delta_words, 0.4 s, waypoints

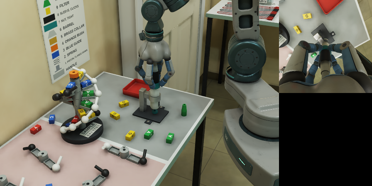R 37 580 1036, 0 100 0, 93 0 -36, 32, tips 0 -25 157, 24 0 157, 0 25 157, -26 0 157. Base. Camera 727, -2 52 86, 100 3 0

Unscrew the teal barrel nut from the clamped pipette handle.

R right 0 tipaway 0 open 7t500495500i505500500m500505500r496500500 B500500500
